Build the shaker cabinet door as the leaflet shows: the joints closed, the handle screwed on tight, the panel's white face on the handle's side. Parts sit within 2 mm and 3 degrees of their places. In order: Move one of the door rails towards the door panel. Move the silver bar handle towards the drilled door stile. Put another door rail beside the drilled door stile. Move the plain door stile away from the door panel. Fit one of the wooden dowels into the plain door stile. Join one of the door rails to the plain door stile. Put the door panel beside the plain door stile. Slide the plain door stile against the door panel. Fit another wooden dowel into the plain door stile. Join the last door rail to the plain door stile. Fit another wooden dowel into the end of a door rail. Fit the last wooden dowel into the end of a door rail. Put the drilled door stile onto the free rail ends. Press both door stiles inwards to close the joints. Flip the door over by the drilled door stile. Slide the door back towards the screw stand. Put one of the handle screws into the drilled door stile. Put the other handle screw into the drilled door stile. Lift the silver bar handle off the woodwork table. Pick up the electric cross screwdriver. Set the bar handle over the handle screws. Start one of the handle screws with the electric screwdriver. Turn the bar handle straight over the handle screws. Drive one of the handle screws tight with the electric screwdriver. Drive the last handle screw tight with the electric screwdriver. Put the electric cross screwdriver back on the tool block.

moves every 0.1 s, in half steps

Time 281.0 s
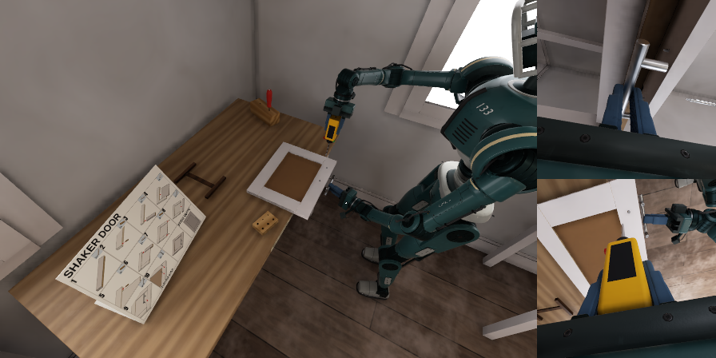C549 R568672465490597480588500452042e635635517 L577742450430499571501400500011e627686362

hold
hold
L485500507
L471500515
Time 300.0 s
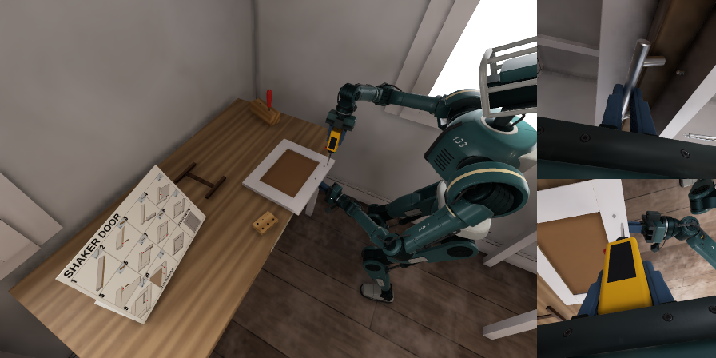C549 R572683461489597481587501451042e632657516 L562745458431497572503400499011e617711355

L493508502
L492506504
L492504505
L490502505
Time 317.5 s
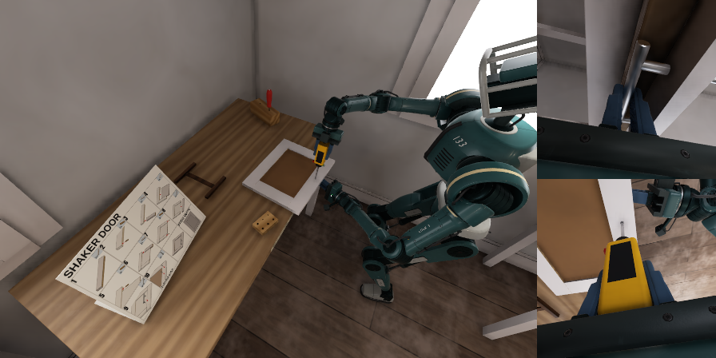C549 R557689445488597479587501452042e622656499 L562740459436499577501400499011e615709351

L499486502
hold
hold
hold
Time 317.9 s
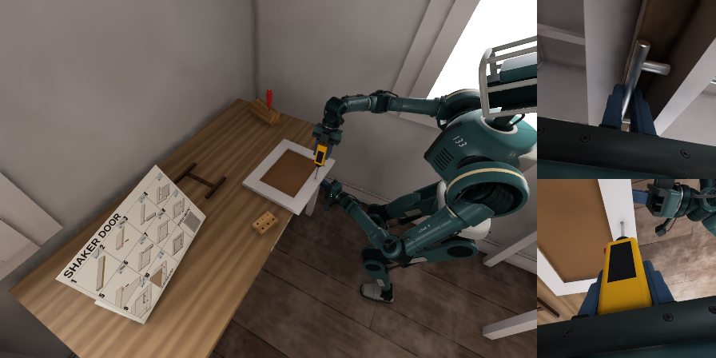C549 R557689446488597479587501452042e622656499 L562739459436499576501400499011e615709351

hold
hold
R504516501
R504518501
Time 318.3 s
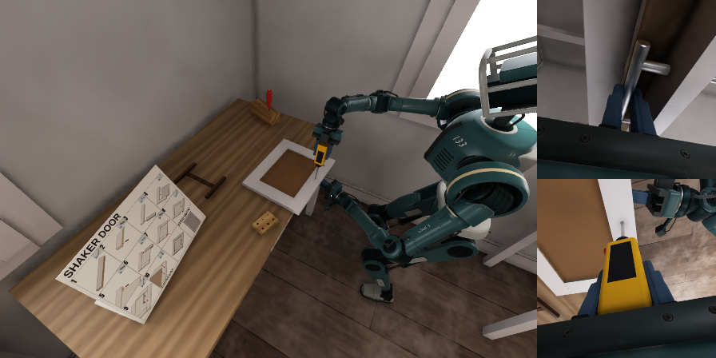C549 R557689446488597479587501452042e622656499 L562739459436499576502400500011e615709351

R504520501 L500486500
R506522502
L499484502
R504524501
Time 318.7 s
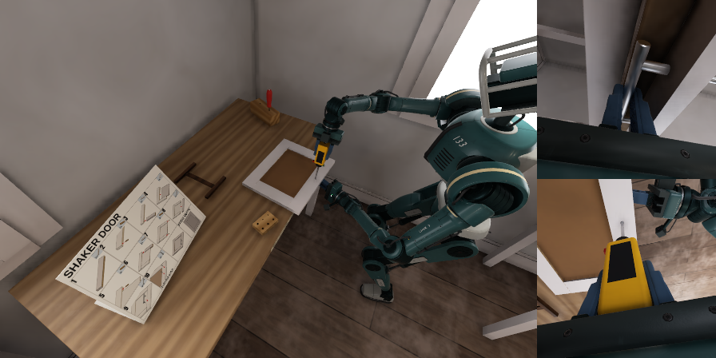C549 R557689445487597479588501453042e623656499 L562739459436499576502400500011e615709351

R503526503
R503528503 L499482502
hold
R503530503
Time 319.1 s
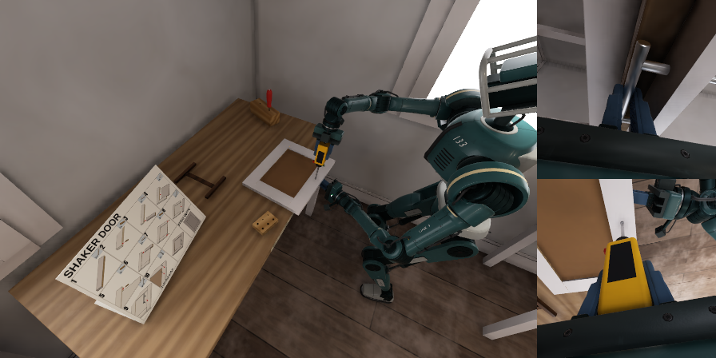C549 R557689445488597479588501453042e623656499 L562739459436499577502400500011e615709351

R503532503 L499480504
hold
hold
R505534504
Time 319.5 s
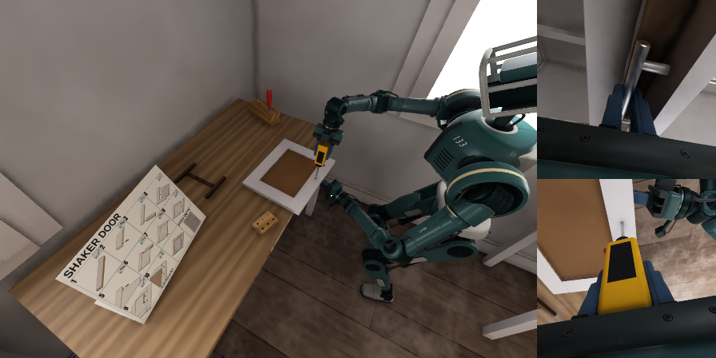C549 R557689445488597479589501454042e623656499 L562739459436499577501400500011e615709351

L499478504
hold
R503536503
hold
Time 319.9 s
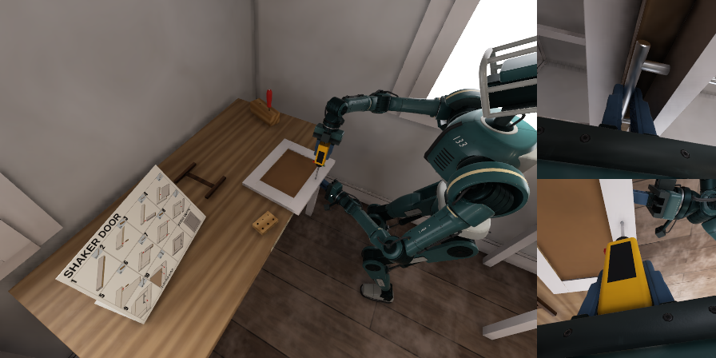C549 R557689446487597479589501453042e623656499 L562739459436500576501400501011e615709351

hold
R503538503 L497476503
R505540504
R505542504
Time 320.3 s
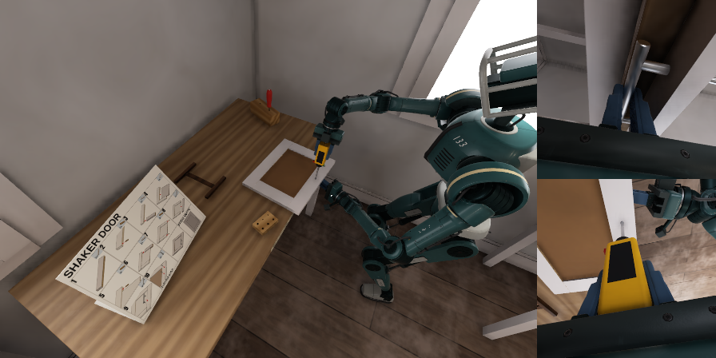C549 R557689446487597479588501453042e623656499 L562739459436500576501400501011e615709351

L497474503
R503544503
hold
hold
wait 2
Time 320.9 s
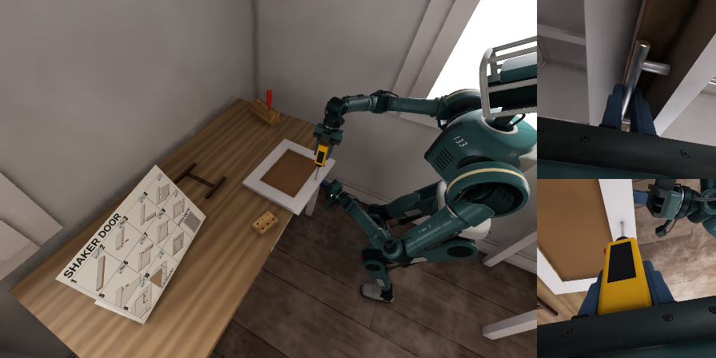C549 R557689446487597479588501453042e623656500 L562739459436500576501400501011e615709351

R501532503 L497478503
R500522500 L497484503
R498510499 L499488504
R498496499 L499494502
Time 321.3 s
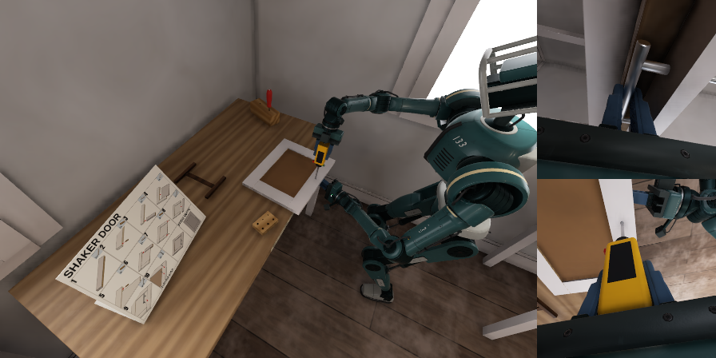C549 R557689445488597480588501453042e622656498 L562739460435498576502400500011e615709351

R498482499 L500496500
R502470501 L499500497
R512466513 L500506496
R521474529 L501506496
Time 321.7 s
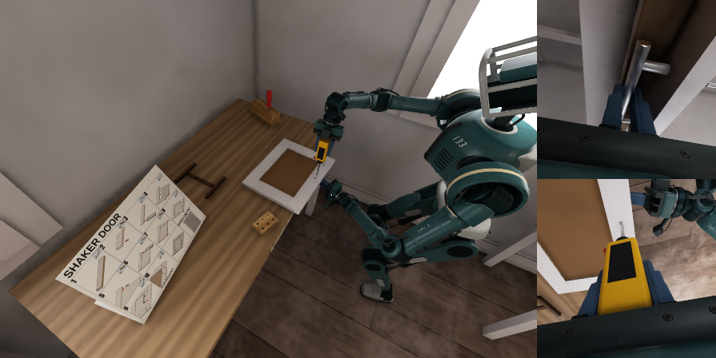C549 R558684447489597480587500451042e622654499 L562739460436497576503400498011e615709352

R530486545
R534494551
R537496556
R537498554
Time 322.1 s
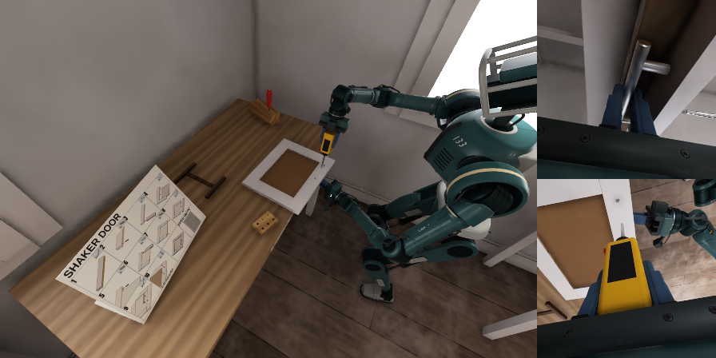C549 R565683459489597480587500451042e628656509 L562739459435497576503400499011e615709352

R528498540
R518498526
R511498515e513498518
R507498509e507494511
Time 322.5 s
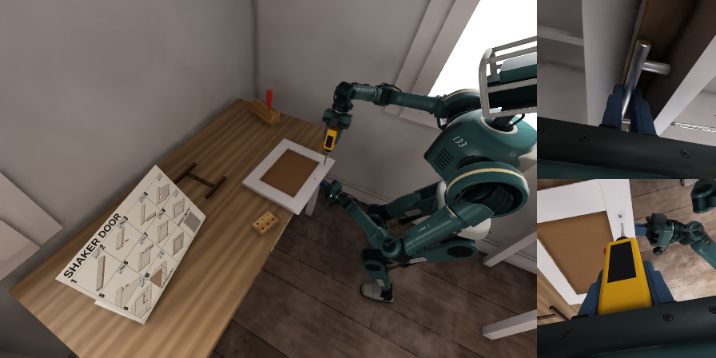C549 R569684464489597480587500451042e632657515 L562739459435497576503400499011e615709352

R503498503
hold
hold
R504504508
R504508512
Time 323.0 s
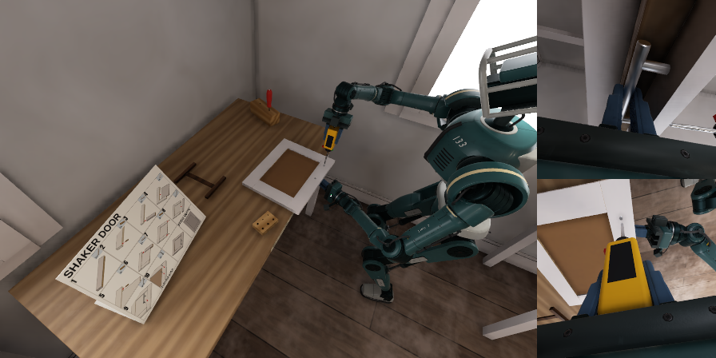C549 R569684465489597480587500451042e632657516 L562739459435497576503400499011e615709352

R505510510
R503508503
R502506501
R500506500
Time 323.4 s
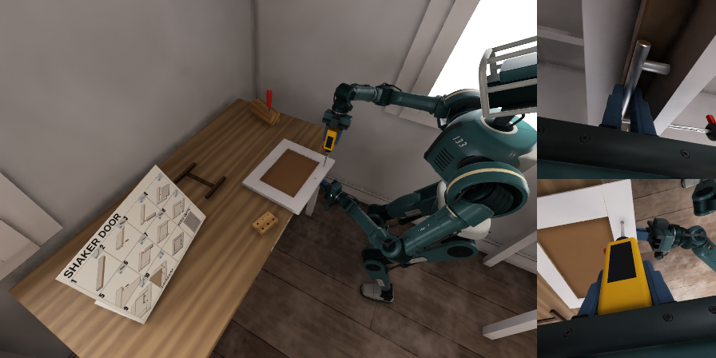C549 R569686466489597480587500451042e633658517 L562739459435497576503400499011e615709352

R500506500
R503504499
R503502499
R502504501
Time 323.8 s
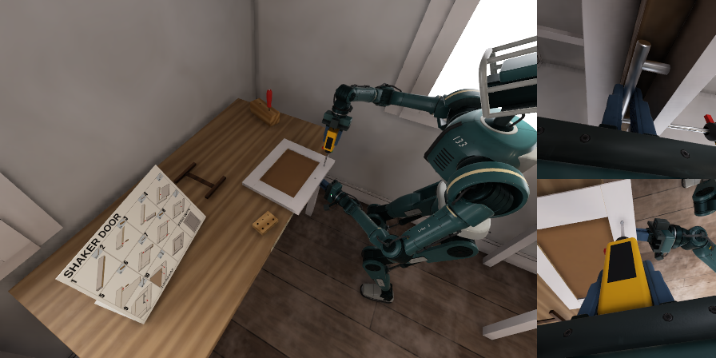C549 R569687466489597480587500451042e634659517 L562739459435497576503400499011e615709352

R502506501
R502508501
R502510501 L502496501
R501512503
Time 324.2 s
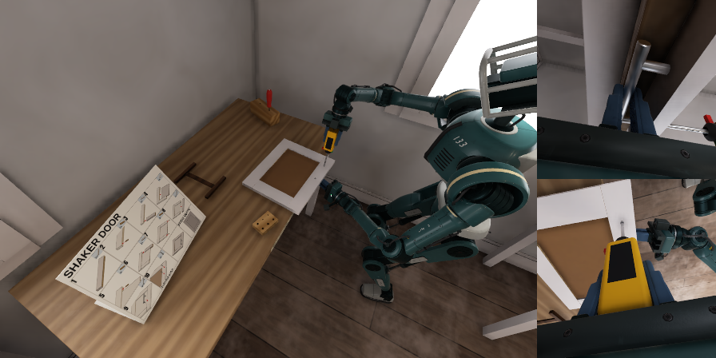C549 R569688466489597480587500451042e634659517 L562739459435497576503400499011e615709352

R501512503 L500494500
hold
R502512501
R502512501 L500492500
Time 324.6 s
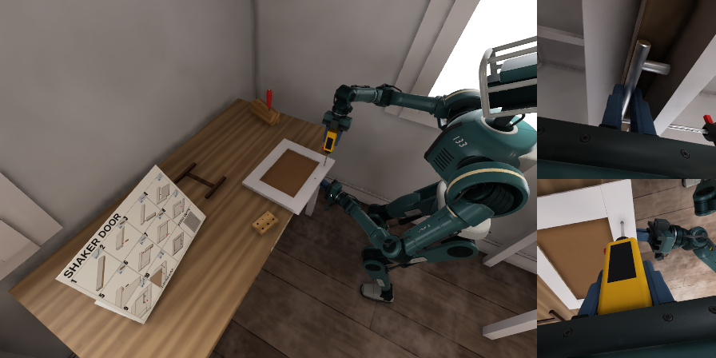C549 R570688466488597479587500451042e634659518 L562739459435498576503400499011e615709352

hold
R504514501
hold
R501516503
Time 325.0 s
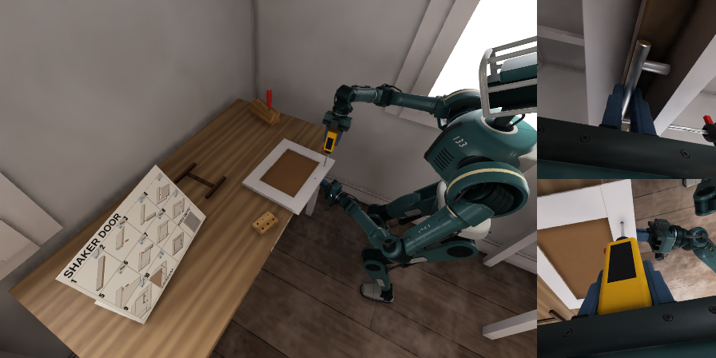C549 R570688466488597479587500452042e634659518 L562739459435498576503400499011e615709352

hold
L500490500
R502516501
hold
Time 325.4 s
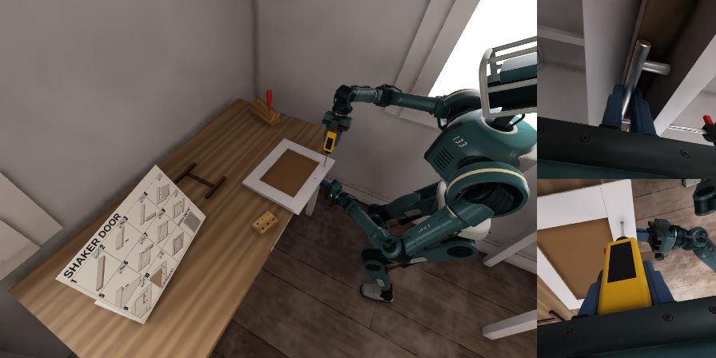C549 R570688466488597479587500452042e634660518 L562739459435498576502400500011e615709351

hold
R504516501
hold
R501518503
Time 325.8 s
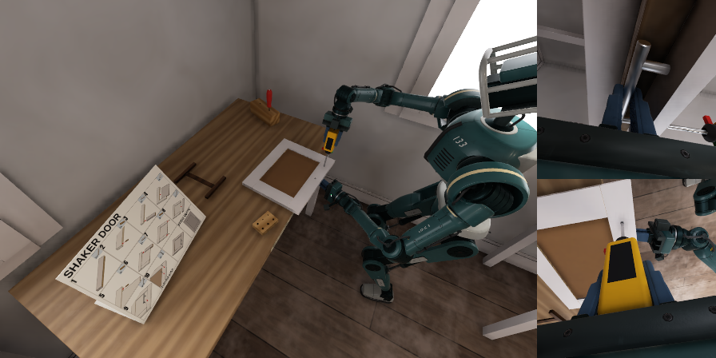C549 R570688466488597479587500452042e635660518 L562739459435498576502400500011e615709351

hold
hold
hold
R504518501 L500488500
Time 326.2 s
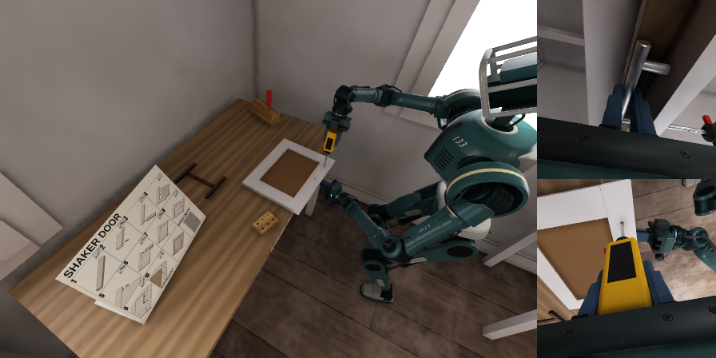C549 R570689466488597479587500452042e634660518 L562739459435498576502400500011e615709351

hold
hold
R501518503
hold
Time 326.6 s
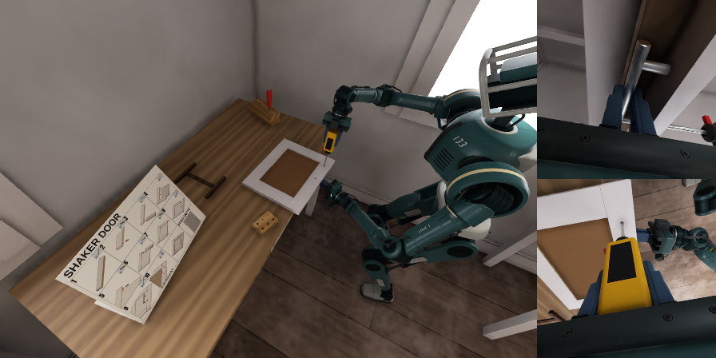C549 R570689466488597479587500452042e635660518 L562739459435498576502400500011e615709351

hold
hold
hold
hold
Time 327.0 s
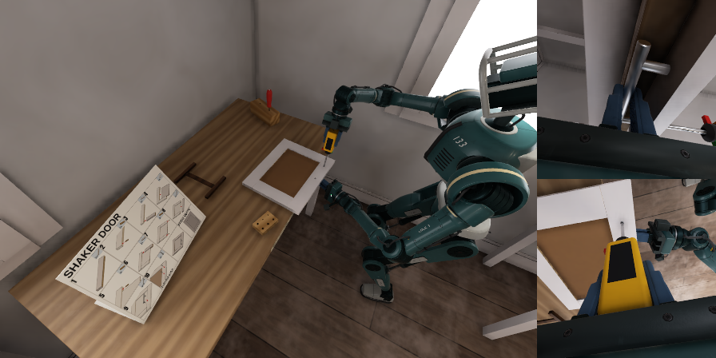C549 R570689466488597479587500452042e635660518 L562739459435498576502400500011e615709351

hold
R504518501
L500486500
R504520501
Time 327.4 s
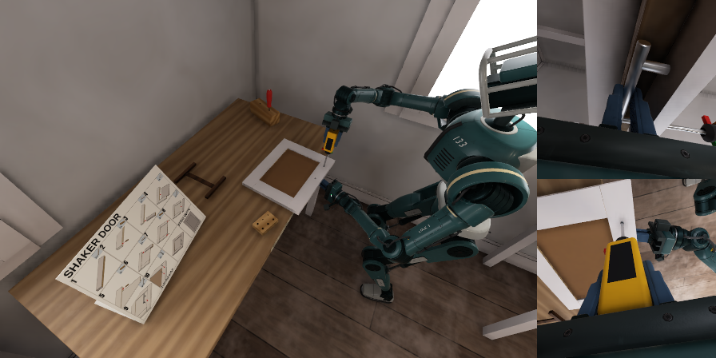C549 R570689466488597479587500452042e635660518 L562739459435499576502400500011e615709351

hold
R503522503 L500484500
R503524503
L500482500
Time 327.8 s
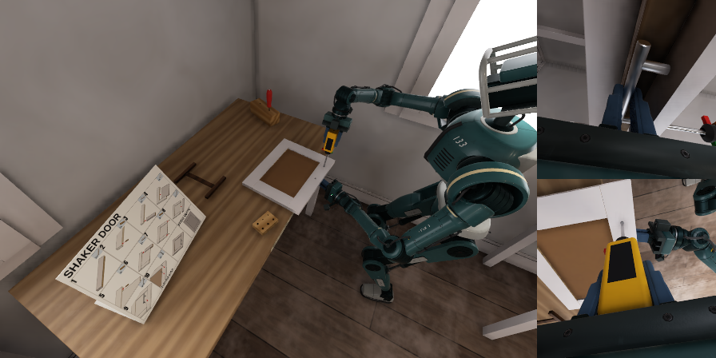C549 R570689466488597479587500452042e635660518 L562739459435499576502400500011e615709351

R504526501
R504528501
hold
R503530503 L497480501
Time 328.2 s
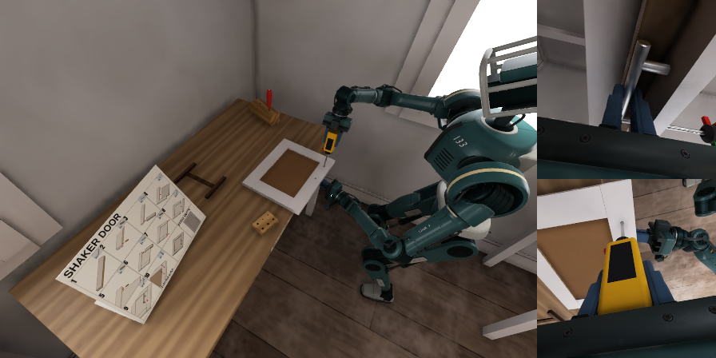C549 R570689466488597479588501453042e635660518 L562739459435499576501400500011e615709351

hold
R503532503
hold
R503534503 L497478501
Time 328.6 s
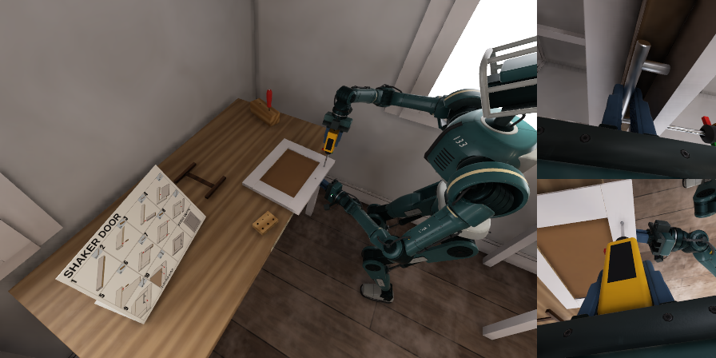C549 R570689466488597479589501454042e635660518 L562739459435499576501400500011e615709351

hold
R503536503
hold
L497476501
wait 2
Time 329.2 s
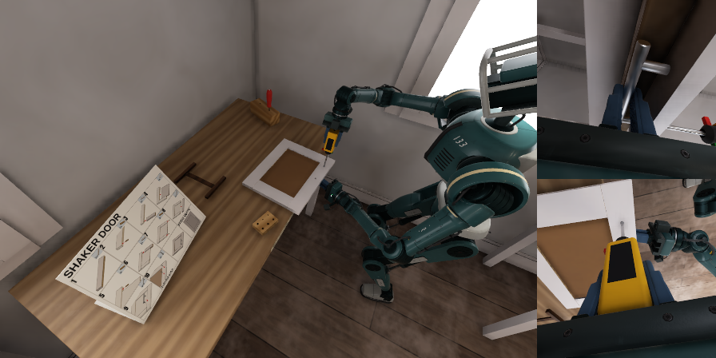C549 R570689466488597478589501454042e635660518 L562739459435500576501400500011e615709351

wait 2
R501526503 L499484502
R498516499 L500490500
R496506499 L500494500
R496494499 L500498500
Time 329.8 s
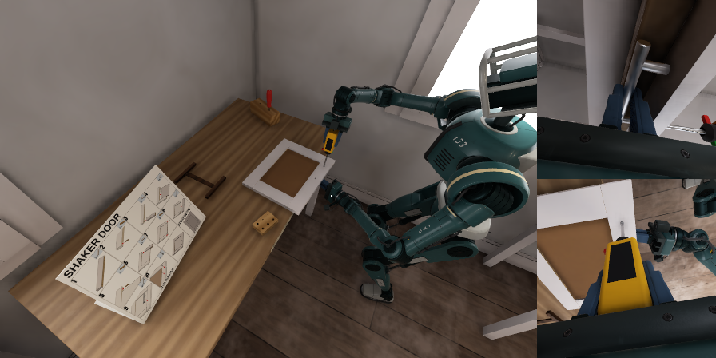C549 R570689466489597479588500453042e634660517 L562739459435498576502400499011e615710351

R496478499
R496466494
R485470473
R471484451
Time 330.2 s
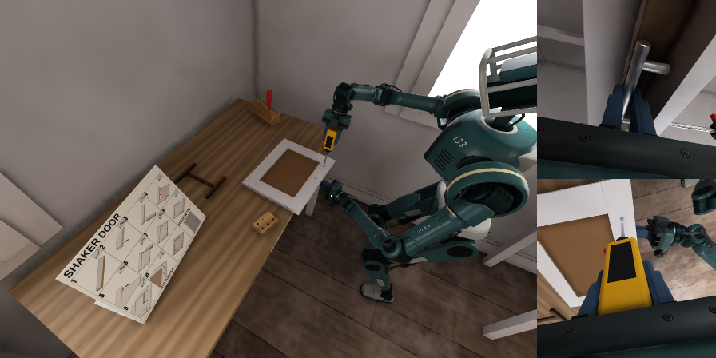C549 R568685464489597480587500451042e632657515 L562739459435498576503400499011e615710351

R462494441
R462496441
R462498441
R465498444
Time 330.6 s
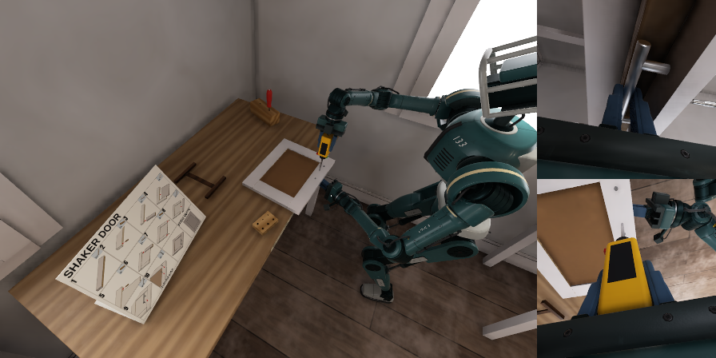C549 R560684451490597480587499451042e624655503 L562739459435498576503400499011e615710352

R475498459
R484500475
R490500486
R496500492
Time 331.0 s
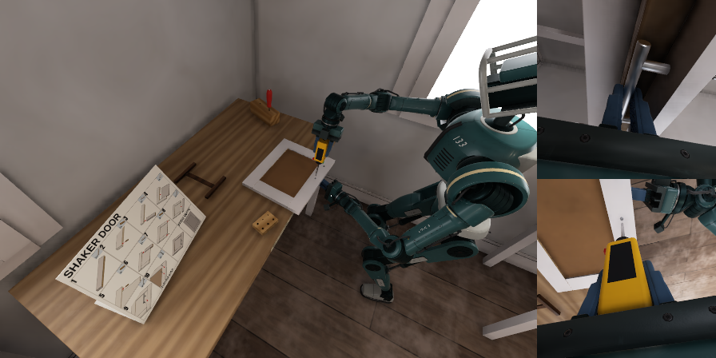C549 R555685445489597480587500451042e621653496 L562739459435498576503400499011e615710352

R499498497
hold
hold
R505504504
R506510507
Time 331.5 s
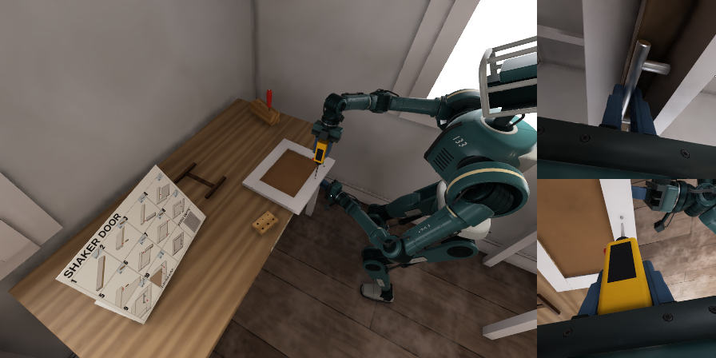C549 R555685445489597480587500451042e621654496 L562739459435498576503400499011e615710352

R506512507
R503510503
R502506501
R500504500
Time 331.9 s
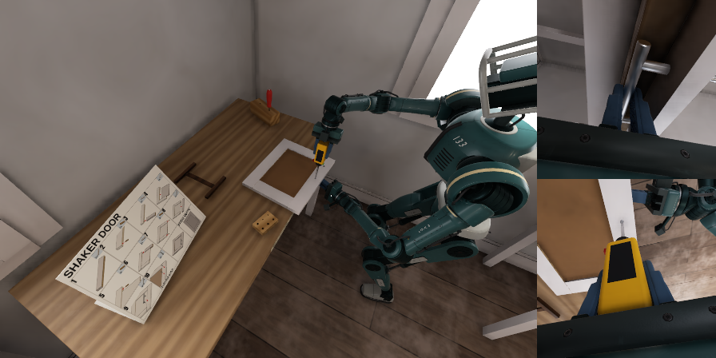C549 R556688445489597480587500451042e622655497 L562739459435497576503400499011e615710352

R500504500
R501504498
R503506499e500496504
R502506501
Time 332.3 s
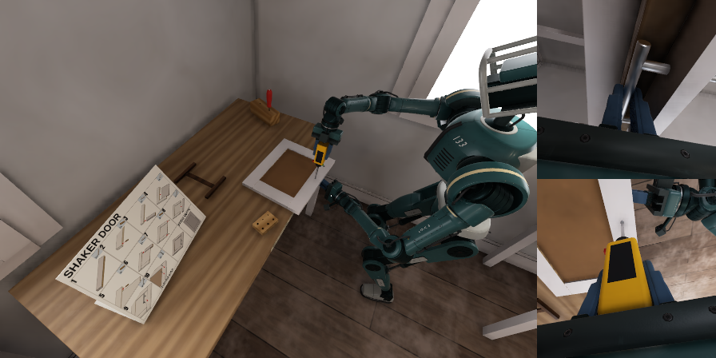C549 R556689445489597480587500451042e622655497 L562739459435497576503400499011e615710352

R504510501 L500496500
R504516501 L500494500
R504520501 L500492500
R503524503 L500490500
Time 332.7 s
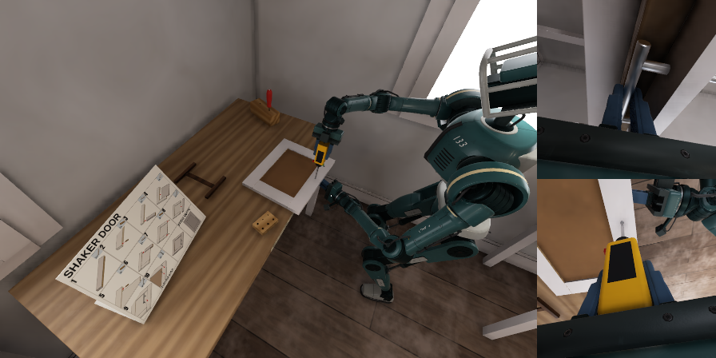C549 R557689446488597480587501451042e622656498 L562739459435498576502400499011e615710352

R503526503 L500488500
R503530503 L498484499
R503532503 L497482501
R502534505 L497480501
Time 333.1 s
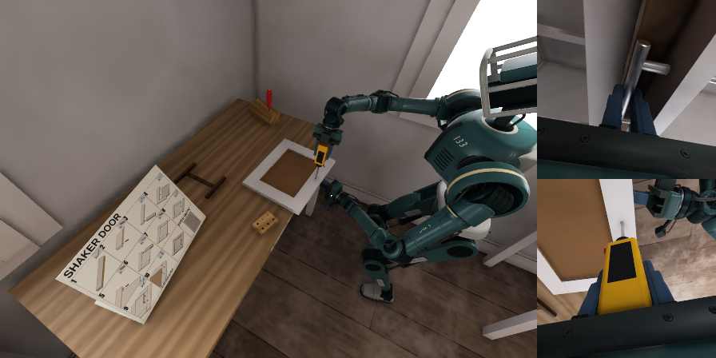C549 R557689446488597479589501454042e623656499 L562739459436499577502400500011e615709351

hold
L497478503
hold
hold
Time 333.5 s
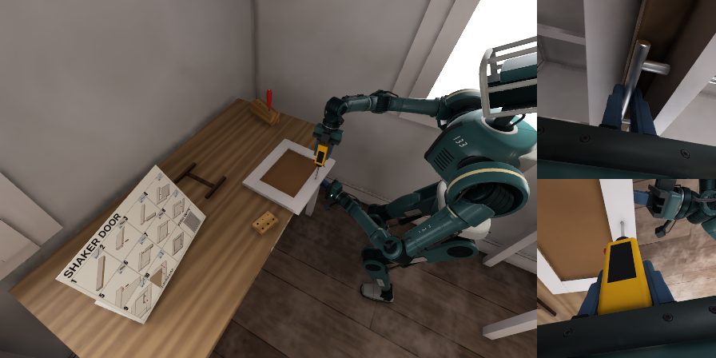C549 R557689446488597479589501454042e623656499 L563739459436500577501400500011e615709351

hold
hold
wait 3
R499526502 L497484501
R497516501 L497488501
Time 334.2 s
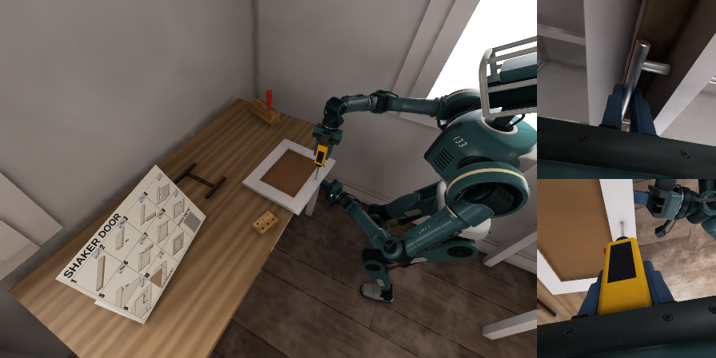C549 R557689446489597479589500454042e623656499 L562739459436499576501400500011e615710351

R498506499 L497494501
R498494499 L499500502503500503511
R498470499
R501448498
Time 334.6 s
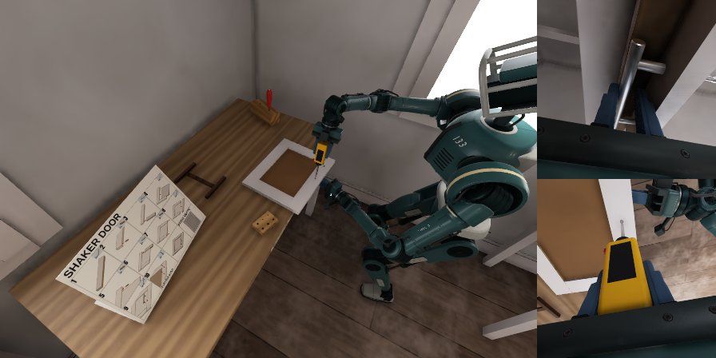C549 R556686446489597480587500451042e622654498 L562738460436496576503400498022e615709352

R501442498
R500454500 L504510495
R499476502
R500490500
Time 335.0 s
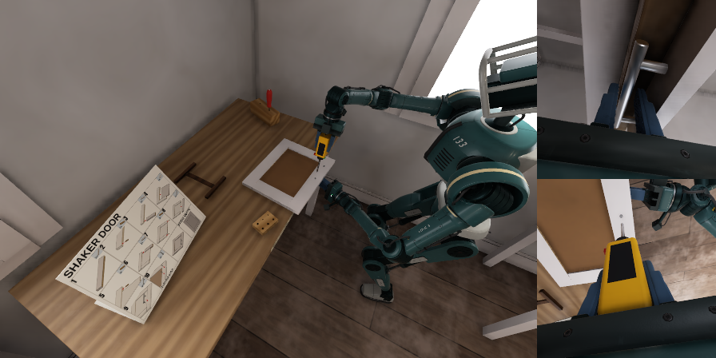C549 R556678446489597480587500451042e621650496 L562739459436497576503400498022e615709351

hold
hold
hold
hold
R518498549500530500500 L512502485
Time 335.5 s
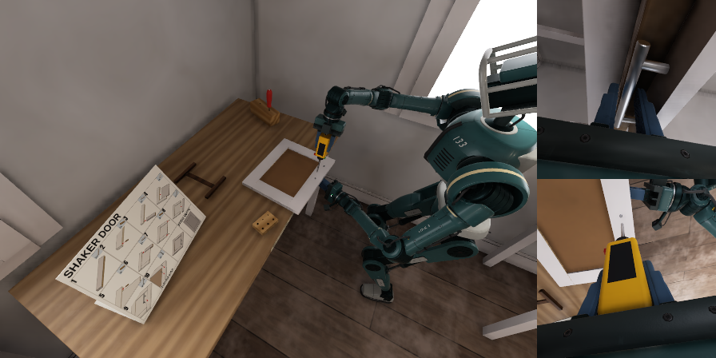C549 R556678446489597480586500450042e621650496 L563739459436497576503400499022e615710351

R536496599500558500500 L526502469
R543496625500572500500e556518602 L540502462
R544496623498574499500e559512593 L548498458
R545496619501574498500e563510583 L557490455
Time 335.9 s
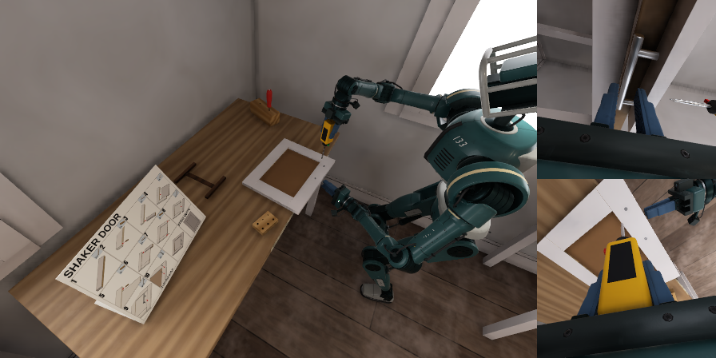C549 R565678471480597488550500413042e631653515 L571739450436497576503400499022e619710343

R546496622501574498500e564508575 L560474458e521494444
R547496620501572498500e565504567 L540440474e509486452
R546496622500572500500e571486567 L514414490e498482465
R546498622500574500500e573480561 L503418499
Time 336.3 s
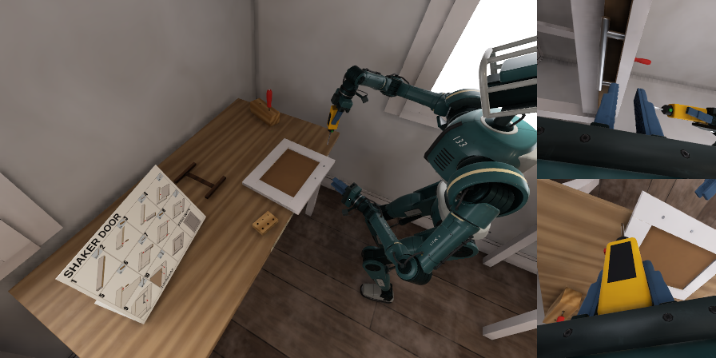C549 R575678496477597500499500400042e645653530 L578726446436497576503400499022e621707333

R547496620500574500500 L502444501
R547496620501572498500 L500472500
R547498616501568498500
R537496591500556500500
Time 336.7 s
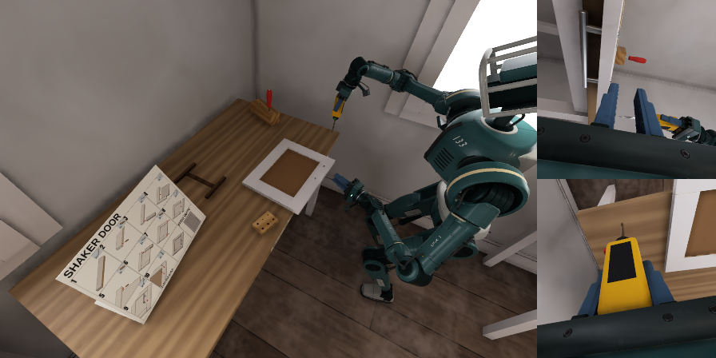C549 R585677521481597511450500413042e659652539 L578721446436497576503400499022e620706331

R525496558500536500500
R513498528500518500500 L500500500
hold
R500498500
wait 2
